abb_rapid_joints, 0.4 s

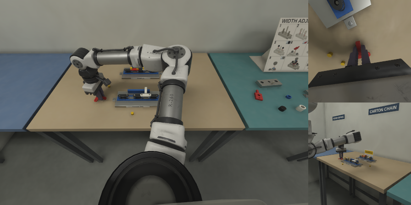R joints 21 103 -95 101 102 -82 1, 689 250 18, 0 1 -100, -97 23 0, 11. Torso joints 570. Camera 246 -5 505, 62 -4 -78, -6 -100 0
MoveAbsJ [21.4,103.1,-94.9,100.6,102.1,-82.4,1.1], vmax, fine, tool0;
g_MoveTo 10.8;
Set_torso [569.5];

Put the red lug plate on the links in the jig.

MoveAbsJ [23.8,105.5,-90.1,100.6,105.4,-86.6,-15.2], vmax, fine, tool0;
g_MoveTo 0.0;
